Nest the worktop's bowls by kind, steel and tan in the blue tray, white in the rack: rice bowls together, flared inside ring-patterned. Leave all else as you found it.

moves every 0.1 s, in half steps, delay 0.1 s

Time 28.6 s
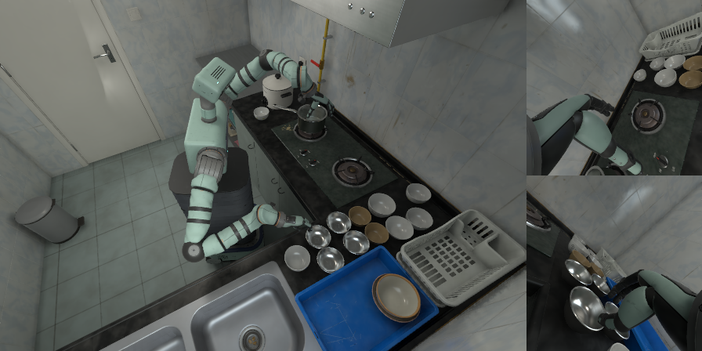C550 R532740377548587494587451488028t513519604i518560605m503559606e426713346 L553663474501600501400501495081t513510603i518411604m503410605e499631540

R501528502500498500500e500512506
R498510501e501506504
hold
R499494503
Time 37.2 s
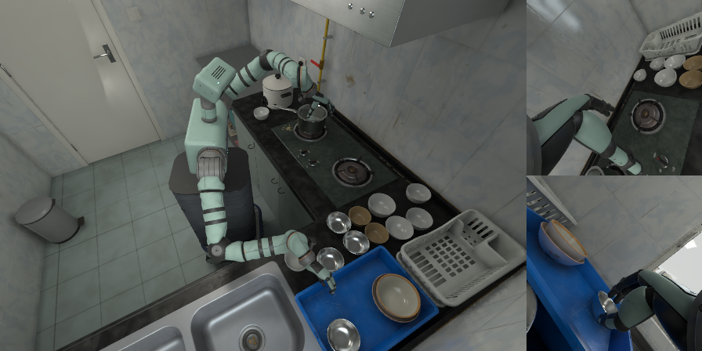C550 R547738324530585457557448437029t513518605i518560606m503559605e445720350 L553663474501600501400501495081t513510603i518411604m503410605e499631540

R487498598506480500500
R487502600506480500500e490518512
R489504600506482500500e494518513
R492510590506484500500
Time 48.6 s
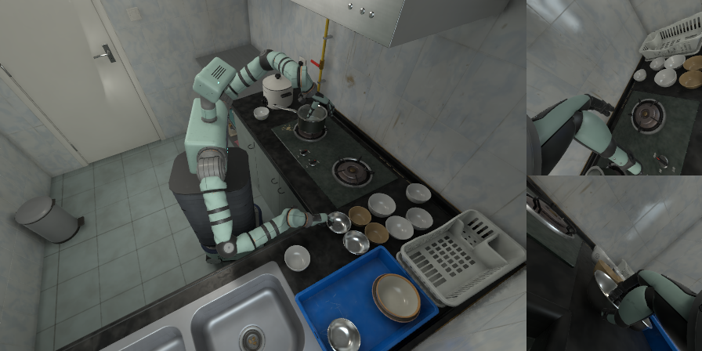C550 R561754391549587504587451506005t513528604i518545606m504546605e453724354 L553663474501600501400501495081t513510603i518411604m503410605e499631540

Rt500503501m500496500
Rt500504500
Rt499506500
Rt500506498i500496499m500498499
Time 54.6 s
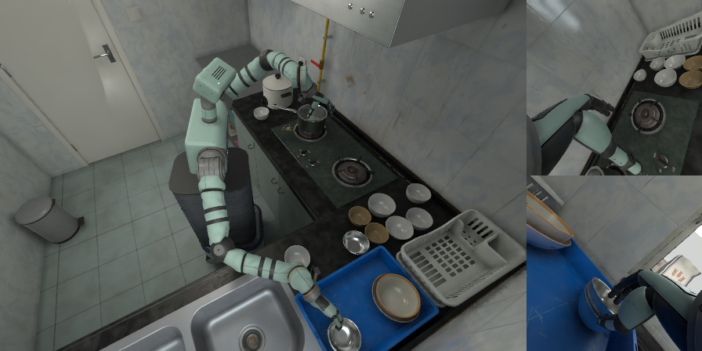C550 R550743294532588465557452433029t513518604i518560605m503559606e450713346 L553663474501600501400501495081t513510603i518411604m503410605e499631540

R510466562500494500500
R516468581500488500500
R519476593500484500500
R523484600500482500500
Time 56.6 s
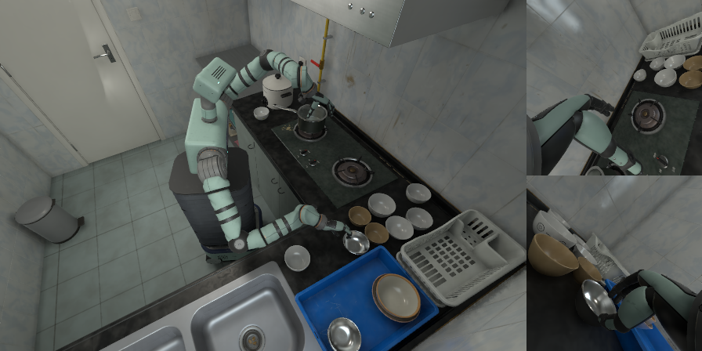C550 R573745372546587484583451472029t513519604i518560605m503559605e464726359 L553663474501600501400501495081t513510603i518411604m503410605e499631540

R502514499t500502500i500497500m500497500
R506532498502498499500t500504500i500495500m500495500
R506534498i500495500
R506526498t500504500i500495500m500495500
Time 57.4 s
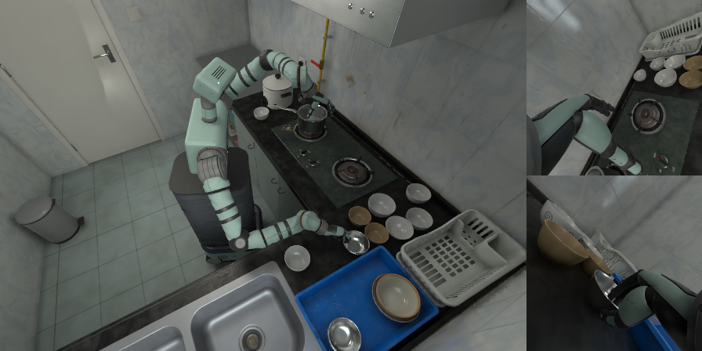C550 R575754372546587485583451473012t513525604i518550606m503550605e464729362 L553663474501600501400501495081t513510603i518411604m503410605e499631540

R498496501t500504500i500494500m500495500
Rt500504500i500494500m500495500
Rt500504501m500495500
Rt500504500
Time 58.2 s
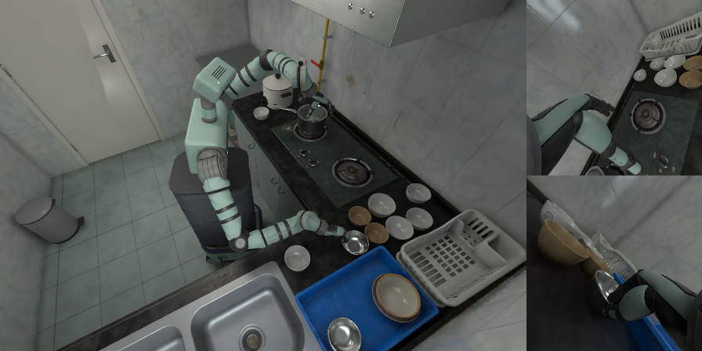C550 R575754371546587485583451473000t513532605i518542605m504543606e464729362 L553663474501600501400501495081t513510603i518411604m503410605e499631540

Rt503525488i497483492m501491495
Ri497482491m500490495
hold
Rt503525488i497484492
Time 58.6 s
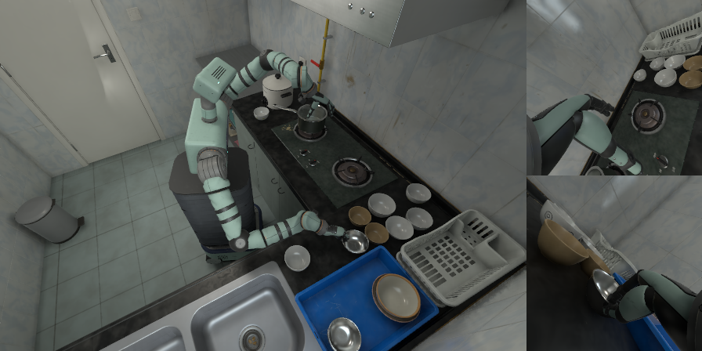C550 R575754371546587485583451473000t513533604i518540605m507541605e464729362 L553663474501600501400501495081t513510603i518411604m503410605e499631540

R496494501
R490490502
R485482501e494490489
R487460498e498482484
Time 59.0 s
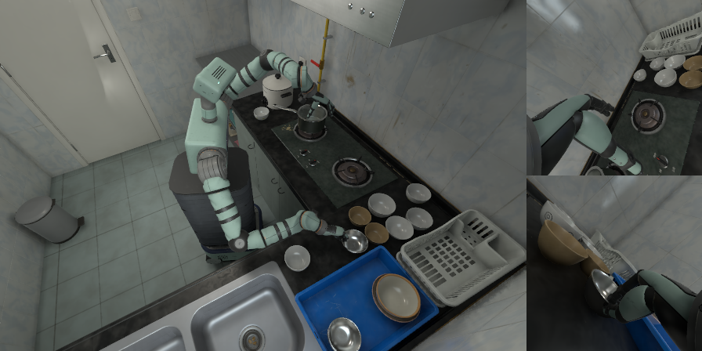C550 R574752371546587485583451473000t513532604i518540605m507541605e463728360 L553663474501600501400501495081t513510603i518411604m503410605e499631540

R490436495500502500500t504525488m497490494e504478482
R489420483500508500500e507472478
R486416462500512500500
R480434439500514500500
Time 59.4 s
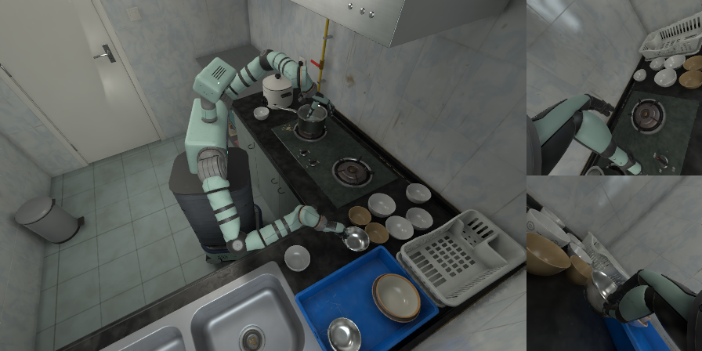C550 R572737366545588483582452468000t513532604i518540605m507541605e463722355 L553663474501600501400501495081t513510603i518411604m503410605e499631540

R473456420500516500500
R470478411500518500500
R471490408498520501500t505525487i497485492m498489493
R471494408497520499500e475482484
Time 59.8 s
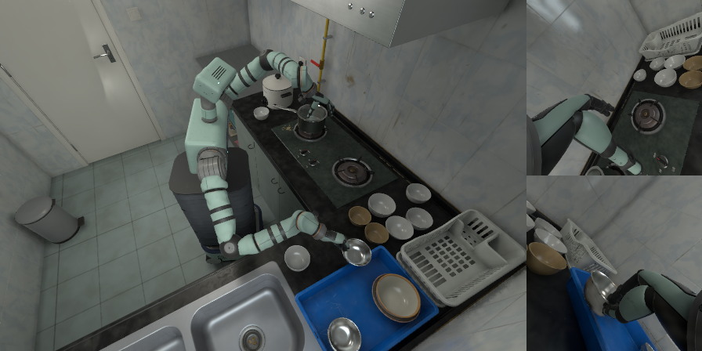C550 R566732347542588477577452458000t513533604i518540605m506541605e457717350 L553663474501600501400501495081t513510603i518411604m503410605e499631540

R469496409499520498500
R469496407500522500500t506525488m500491495
R469496407498522501500
R469496409498520501500
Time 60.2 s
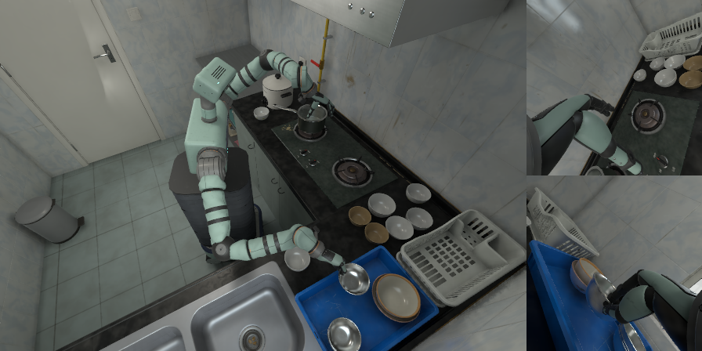C550 R559732326539588471569452447000t513533604i518541605m504541605e451713347 L553663474501600501400501495081t513510603i518411604m503410605e499631540

R471496408498520501500e490484491
R471496406497520499500e494482489
R469494409499518498500
R471494415500516500500
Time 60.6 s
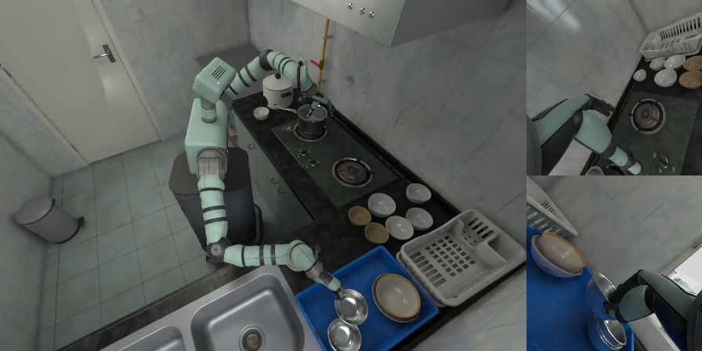C550 R552732305534588466561452437000t514533604i519541605m504541605e449709344 L553663474501600501400501495081t513510603i518411604m503410605e499631540

R475494424498512501500
R480496445497508499500
R487496469
R493496488
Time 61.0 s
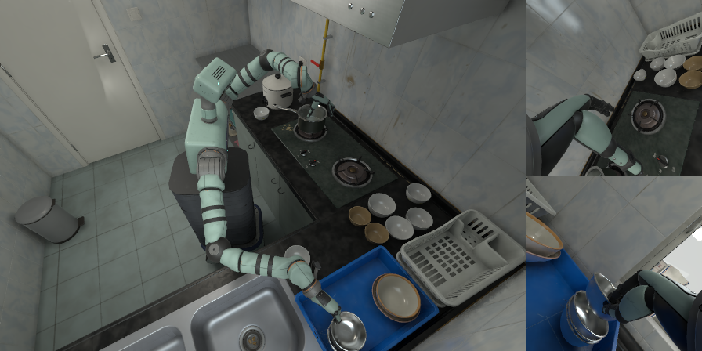C550 R548732292532587464557451434000t514533604i519541605m504541605e449707343 L553663474501600501400501495081t513510603i518411604m503410605e499631540

R497496499500502500500
hold
hold
R499506503497500499500
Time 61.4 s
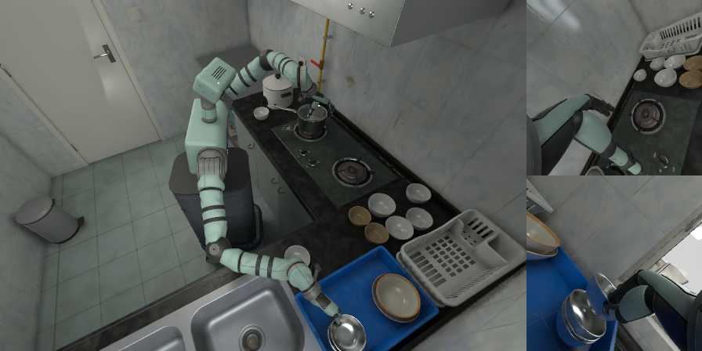C550 R548732291532588463557452433000t514533604i519541605m504541605e449707344 L553663474501600501400501495081t513510603i518411604m503410605e499631540

R501520504
R502532506495500498500
R499540504495500498500
R499536504497500497500
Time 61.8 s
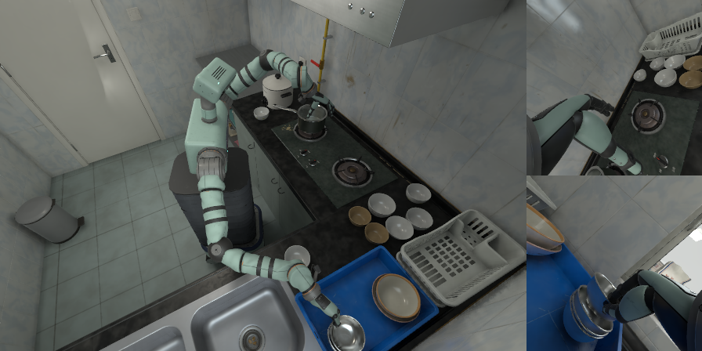C550 R549740291533586461556449435000t514533604i519541605m504542605e450712346 L553663474501600501400501495081t513510603i518411604m503410605e499631540

R499528504
R497518503
R496508501
hold
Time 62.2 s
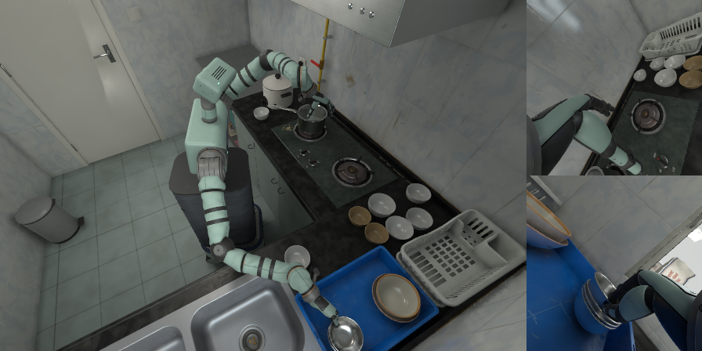C550 R549745292533586460556448435000t514534604i519541605m504542605e450715348 L553663474501600501400501495081t513510603i518411604m503410605e499631540

hold
hold
R499498503t502512495i498491496m500495497
Rt500501500i500499500m500499500
Rt500499500i500501500m500501500
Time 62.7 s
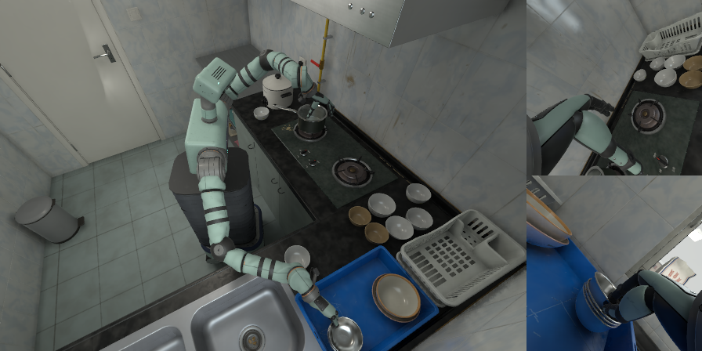C550 R549746292533586461556448435000t514533604i518542605m504542605e451716348 L553663474501600501400501495081t513510603i518411604m503410605e499631540

Rt500499500i500501500m500502500
R496494501t500499500i500502500m500502500
Rt501498499i501504500m500503499
R498492501t500492499i501513499m500510499
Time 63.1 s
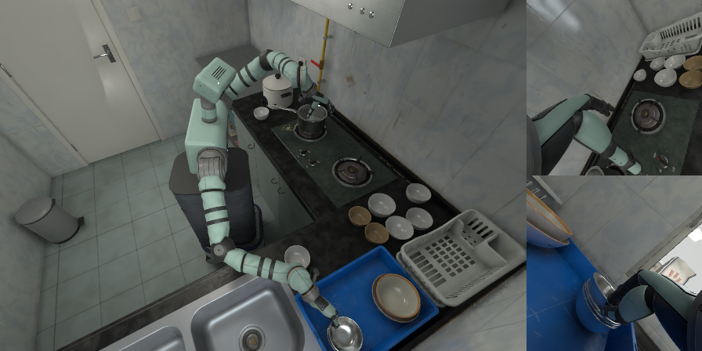C550 R549745292533586460556448435001t514530605i518543606m504544606e450716348 L553663474501600501400501495081t513510603i518411604m503410605e499631540

Rt500485499i500521497m500515500
R497490503t499487500i499518498
R497490503t499495501i499508500
Rt499501501m499503500
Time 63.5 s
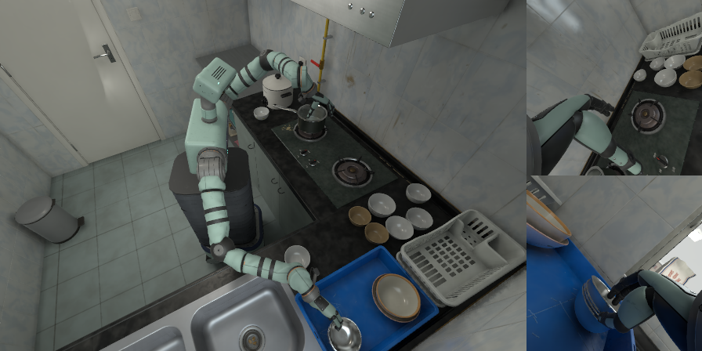C550 R549744292533586460555448435030t513517604i518561604m504558605e450715348 L553663474501600501400501495081t513510603i518411604m503410605e499631540

hold
Rt500502500
Ri500499500
R499492503
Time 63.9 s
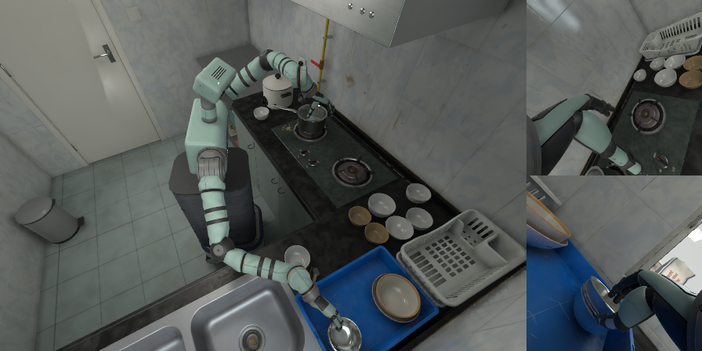C550 R549744292533586460556448435029t513519605i518560605m503560605e450715348 L553663474501600501400501495081t513510603i518411604m503410605e499631540

R499476503e502484493
R499460503
R508458499
R518468498
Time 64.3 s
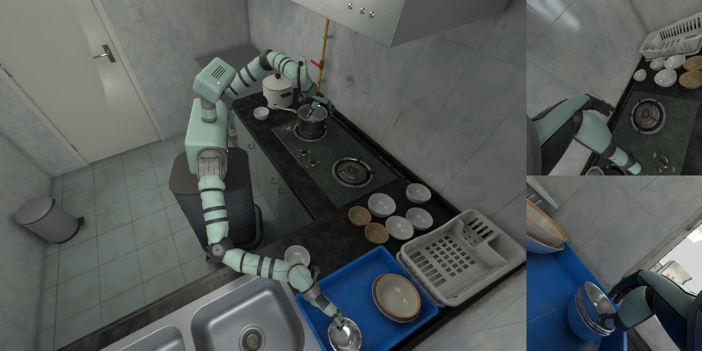C550 R550738291534586461555448435028t513519605i518559605m503560605e451711346 L553663474501600501400501495081t513510603i518411604m503410605e499631540

R520486497
R519504500 L499498503
R509516501
R501520502
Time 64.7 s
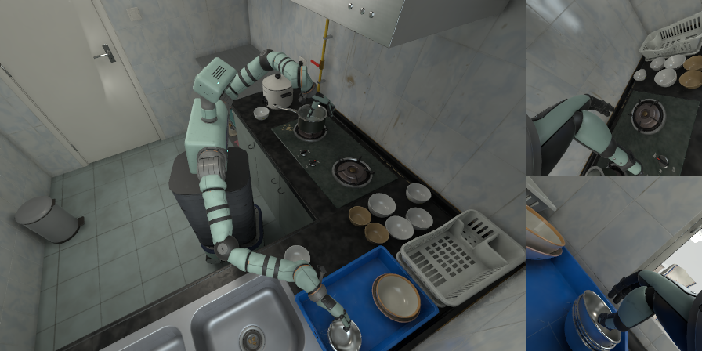C550 R554739291533586461556448435028t513519605i518559605m503560605e455712347 L554663474501600501400501495081t513510603i518411604m503410605e499631540

R497516503
R497512503
hold
hold
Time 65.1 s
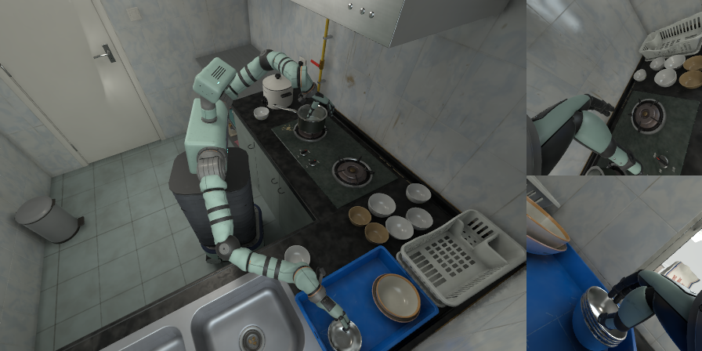C550 R554743291533586460556448435027t513520604i518559605m503560605e456713348 L553663474501600501400501495081t513510603i518411604m503410605e499631540

hold
R496486508t500499500
R499472520
R504464545500496500500
R511460572500492500500
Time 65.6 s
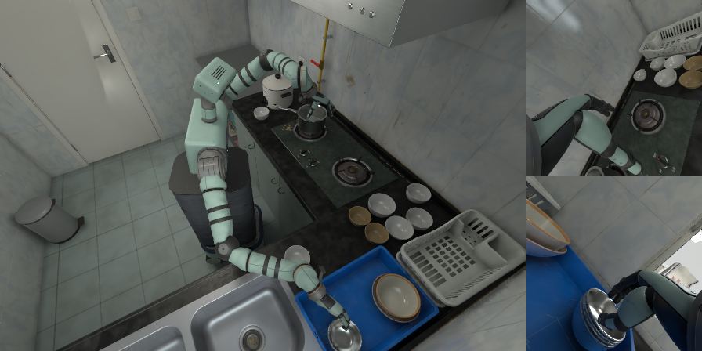C550 R555739294534586461556448435028t513519604i518559605m503560605e454713347 L553663474501600501400501495081t513510603i518411604m503410605e499631540

R515466590500488500500e496506501
R520476597500484500500e499506503
R523484600500478500500e504508505
R524488602500476500500e506508506
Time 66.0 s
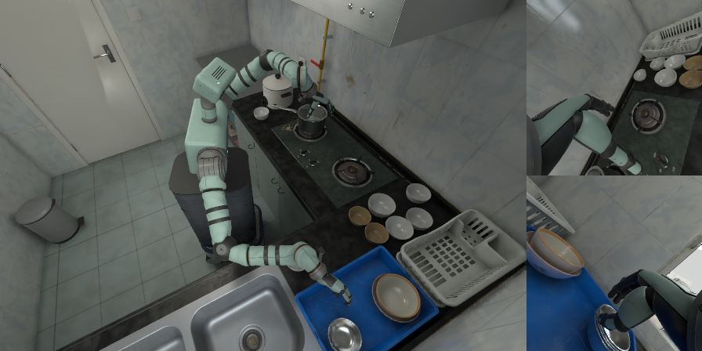C550 R559734314537585464562448441028t513519604i518559605m503560605e453715348 L553663474501600501400501495081t513510603i518411604m503410605e499631540

R522490603501474502500
R524492602501472502500
R524494602502472499500
R524496602502470499500
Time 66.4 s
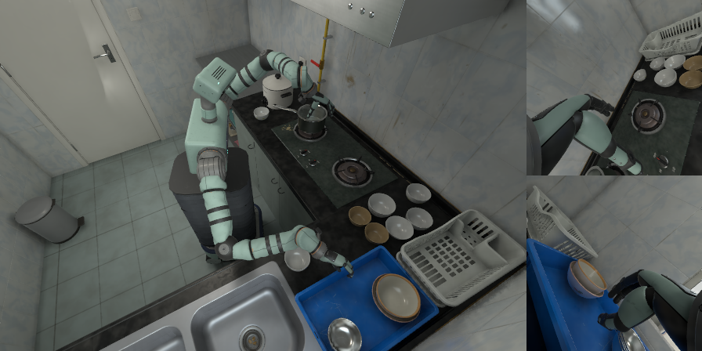C550 R565732336543586471573449455028t513519604i518559605m503560605e456717350 L553663474501600501400501495081t513510603i518411604m503410605e499631540

R526496601503470501500e524498506
R526498601503470501500e529498509
R524498602500470500500e530502513
R524500602500470500500
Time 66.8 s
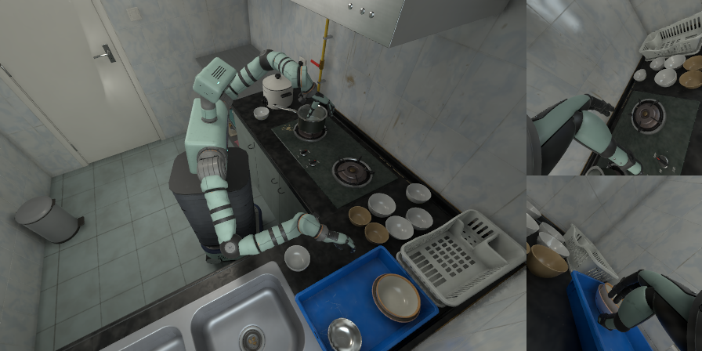C550 R571733358548586482581449471028t513519604i518559605m503560605e461717352 L553663474501600501400501495081t513510603i518411604m503410605e499631540

R526500601502472499500
R528504601502472499500
R530510600501474502500
R529514598501476502500
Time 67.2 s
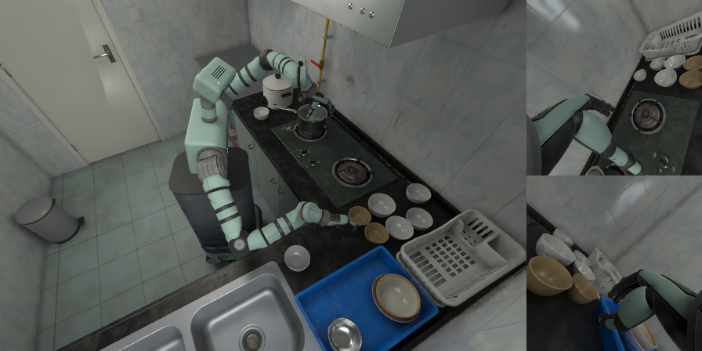C550 R578734380550586492586449489028t513519604i518559605m503560605e470720357 L553663474501600501400501495081t513510603i518411604m503410605e499631540

R529524587502480499500
R526532573502484499500
R519530546500488500500
R509522520
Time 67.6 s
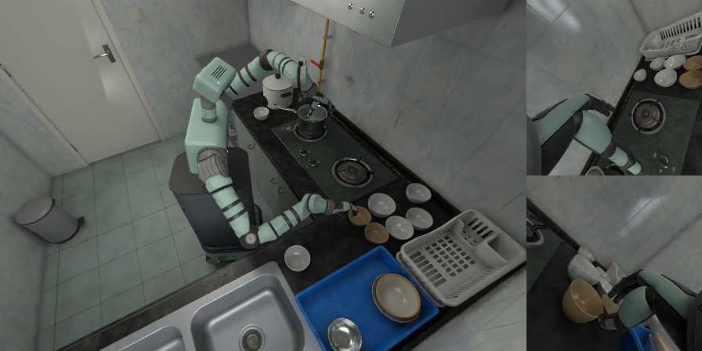C550 R585741398550587499587450500028t513519604i518559605m503560605e477724365 L553663474501600501400501495081t513510603i518411604m503410605e499631540

R503512508
hold
hold
hold
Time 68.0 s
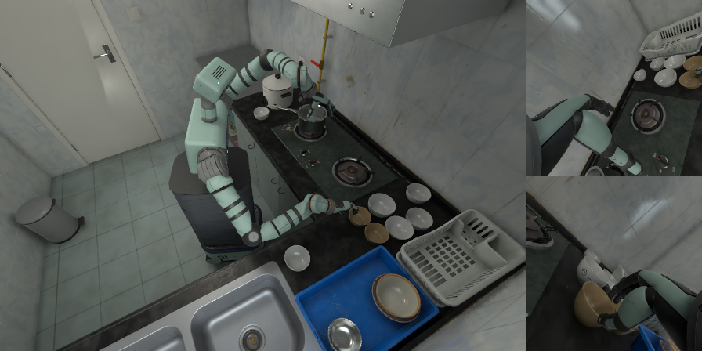C550 R586743399550587500587450502028t513519604i518559605m503560605e477724366 L553663474501600501400501495081t513510603i518411604m503410605e499631540

R504514501502498499500t500505500i500496500m500495500
R509532501
R510534503t500505500i500496500m500495500
R508528504t500504500i500496500m500495500e508504510
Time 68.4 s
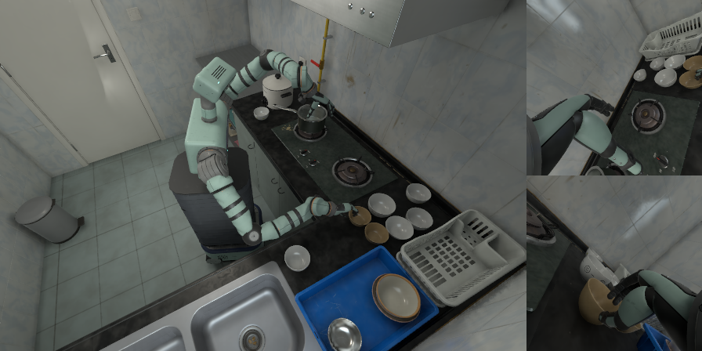C550 R588749399550587501587450502020t513523604i518556605m503555605e478726368 L553663474501600501400501495081t513510603i518411604m503410605e499631540

R503518501t500504500i500496500m500495500e506500506
R500508500t500504500i500496500m500495500e504502505
R499502503t500504500i500496500m500494500
Rt500504500i500496500m500494500
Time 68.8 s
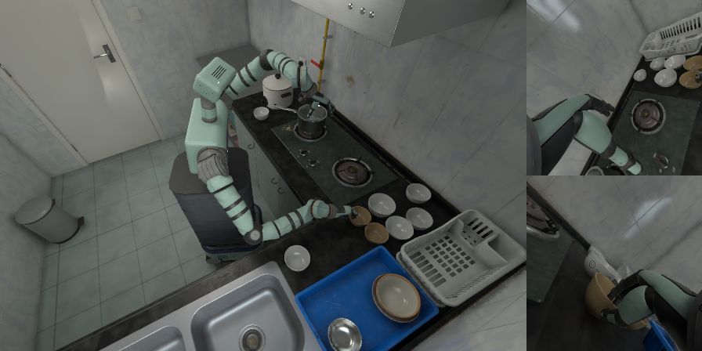C550 R588753399550587501586450502010t513528605i518551605m503549606e478727368 L553663474501600501400501495081t513510603i518411604m503410605e499631540

Rt500505500i500495500m500494500
Rt500505500i500495500m500495500
Rt500503500i500495500m500498499
Rt500499500i500495500m500499499
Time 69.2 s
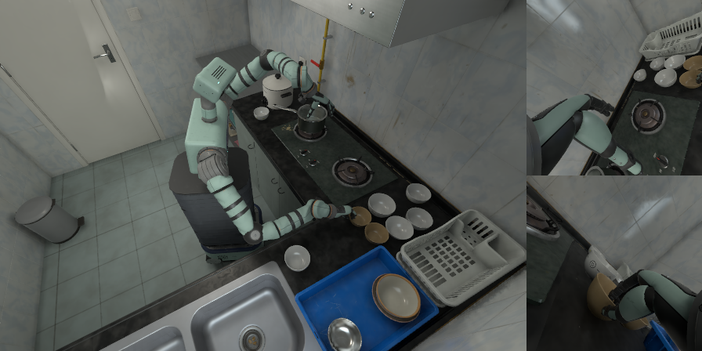C550 R588753399550587501586450502001t513531605i518546606m503544606e478727368 L553663474501600501400501495081t513510603i518411604m503410605e499631540

Rt500510497i499495498m501495498
Rt502520492i499490495m501492497
Ri499491495
Rt502519492i499490495m500492496
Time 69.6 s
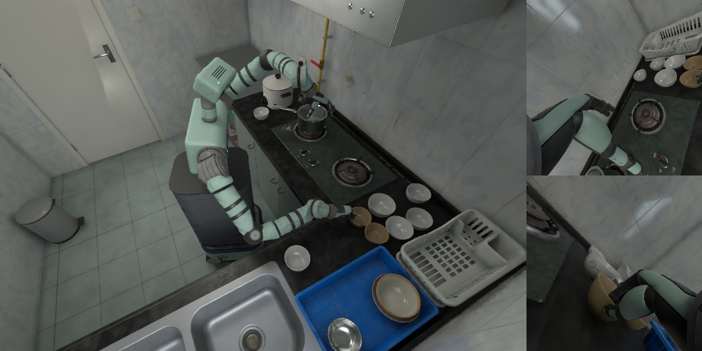C550 R588753399550587501587450502000t513533604i518544605m504543606e478727368 L553663474501600501400501495081t513510603i518411604m503410605e499631540

hold
hold
R497488510
R497478514
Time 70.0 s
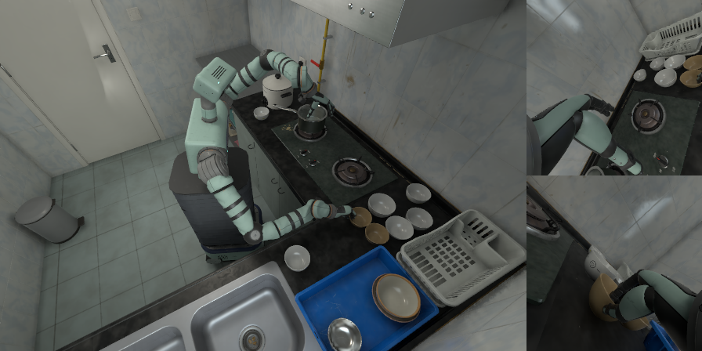C550 R588752400550587501587450502000t513534604i517544605m503542606e478727368 L553663474501600501400501495081t513510603i518411604m503410605e499631540

R495456508
R493434492500504500500
R485424465501510502500
R478426440501514502500
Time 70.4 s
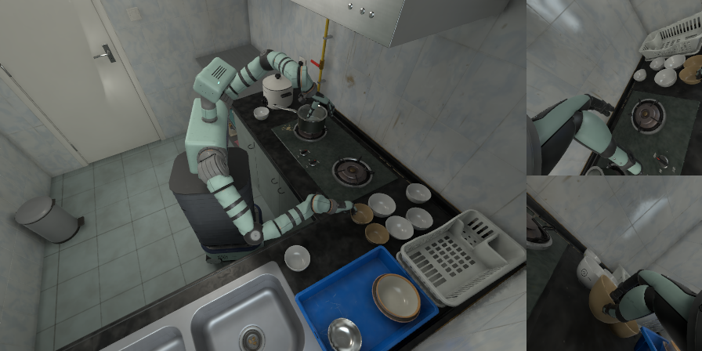C550 R587740397550587500587450498000t513534604i517544605m503542606e478723365 L553663474501600501400501495081t513510603i518411604m503410605e499631540

R472442421501518502500t501518492i500488495
R467458410501522504500t501521491i500486494m501492496
R467470403501524504500t501523489i499485493m501491495
R467478403501526502500t501524488i499484492e467476467
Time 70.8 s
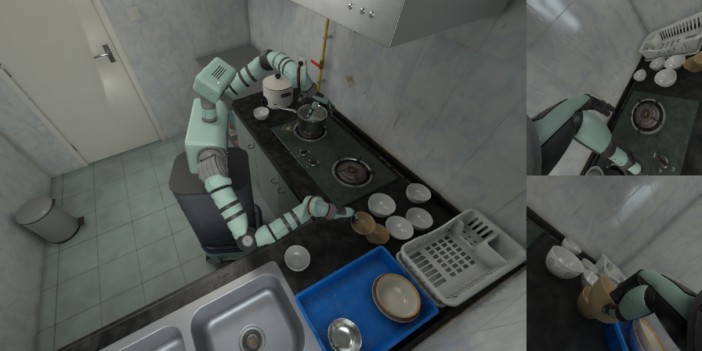C550 R580731377547588493587452485000t514534604i518544605m503543606e471717356 L553663474501600501400501495081t513510603i518411604m503410605e499631540

R467484403499528504500i498485492m501490494e468478471
R467488401499528504500
R465492402501528504500
R465494402501528504500
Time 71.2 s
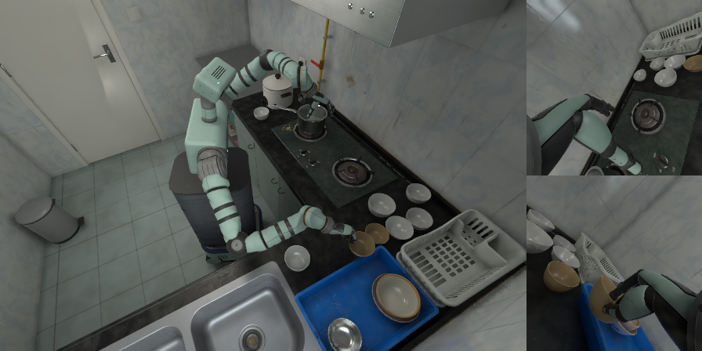C550 R573729355542589485583455466000t514534604i518544605m501542605e464713350 L553663474501600501400501495081t513510603i518411604m503410605e499631540

R466496400499528504500
R467498401499526503500
R467498401499524503500
R467500401499524504500e484480486
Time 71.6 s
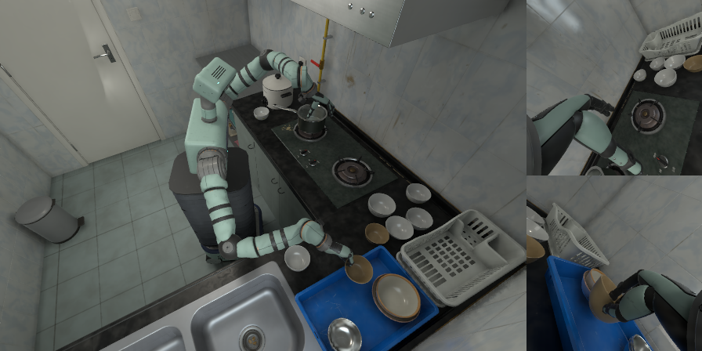C550 R565729333536591478576458451000t514534604i518544605m501542605e458710347 L553663474501600501400501495081t513510603i518411604m503410605e499631540

R469512409499520504500
R473524425501516502500
R481528454500512500500
R491524480498508501500
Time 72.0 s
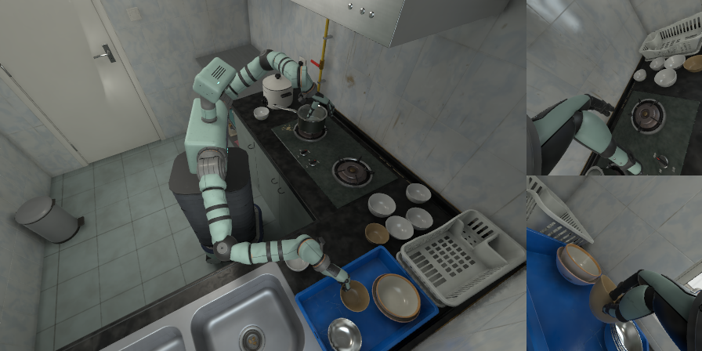C550 R560734316532591475570460441000t514534604i518544605m501542605e455708345 L553663474501600501400501495081t513510603i518411604m503410605e499631540

R497514497t499521490i499486493m503491495
Rt498517493i499489495m503492496
hold
R496494501t499516493m499493496
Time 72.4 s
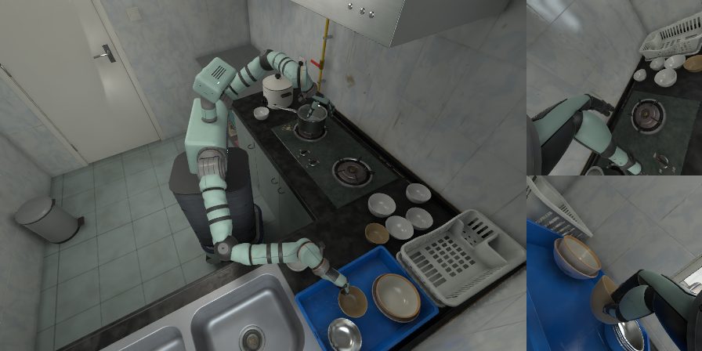C550 R560737315531591474570460441000t513534604i517544605m505543606e455710346 L553663474501600501400501495081t513510603i518411604m503410605e499631541

R496496501
R500506506497500499500
R504520511496502499500
R503536514494502502500
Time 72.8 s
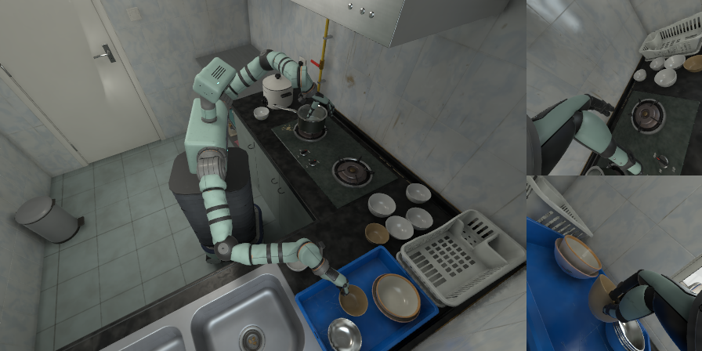C550 R560739316531591472569459441000t513534604i518544605m502543606e456712347 L553663474501600501400501495081t513510603i518411604m503410605e499631540

R502544512492502503500
R500540506
R497532503497502499500
R497518503
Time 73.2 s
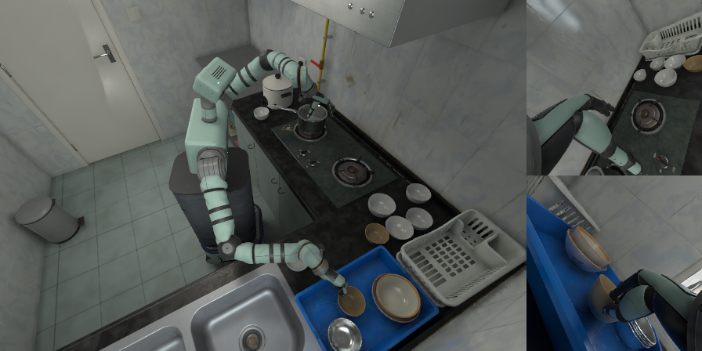C550 R561749317529590469569457441000t512534604i518544605m502543606e457717350 L553663474501600501400501495081t513510603i518411604m503410605e499631540

R497510503
hold
hold
Rm502491495
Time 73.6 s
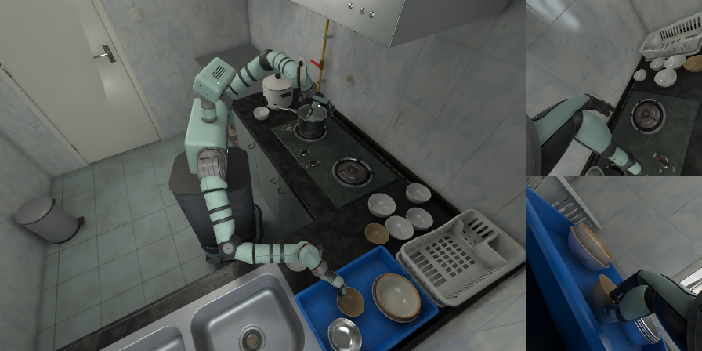C550 R561751318529590468568457441000t512534604i518544605m502543606e457718351 L553663474501600501400501495081t513510603i518411604m503410605e499631540

hold
R498496501t500513495i499492497m502493497
Rt500504499i500497499m501498499
R499498503t500499500i500501500m499500500
Rt500499500i500501500m499501500
Rt500499500i500502500m499502500
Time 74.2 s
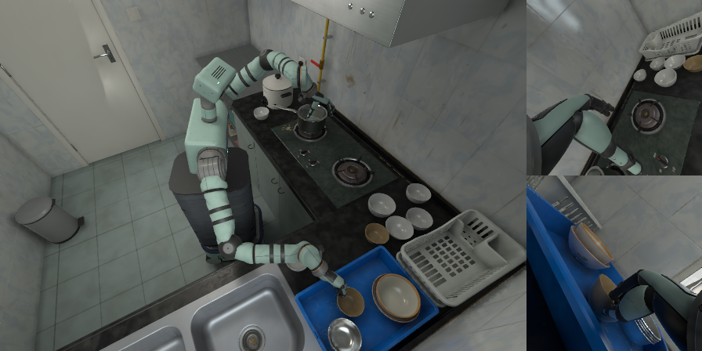C550 R561751317530590468568457441001t513531605i518546605m502544606e457719351 L553663474501600501400501495081t513510603i518411604m503410605e499631540

R496494501t500498499i500502499m500503499
Rt500495500i500506500m500507499
R499494503t500489500i500511500m501513499
R499492503t500488500i500511501m501513500
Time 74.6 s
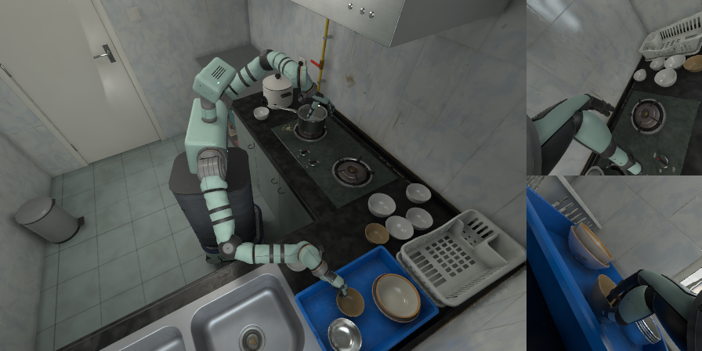C550 R561751317530590468568457441013t513526605i518552605m502551605e457718351 L553663474501600501400501495081t513510603i518411604m503410605e499631540

R497486503t500493500
R496478508m501504500
R500466517m501501500e504488494
R507454531500498500500
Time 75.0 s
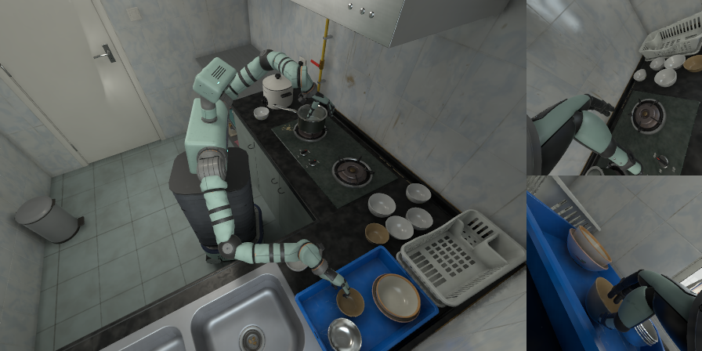C550 R561747319530590468568457441028t513519605i518559606m503560605e457717350 L553663474501600501400501495081t513510603i518411604m503410605e499631540

R519454553500492500500
R532458571499486498500
R541468583501482496500
R548478591501480496500
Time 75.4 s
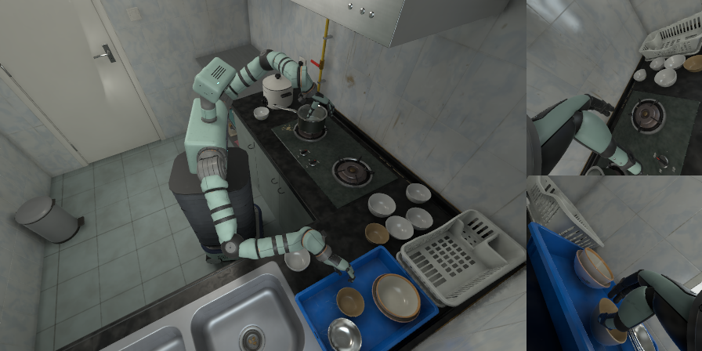C550 R568739334534590471573456448028t513519605i518559606m504560605e462717352 L553663474501600501400501495081t513510603i518411604m503410605e499631540

R550484592501476496500
R550490592501474496500e542502521
R550494592501474496500e542502523
R552498592502474495500e544504529
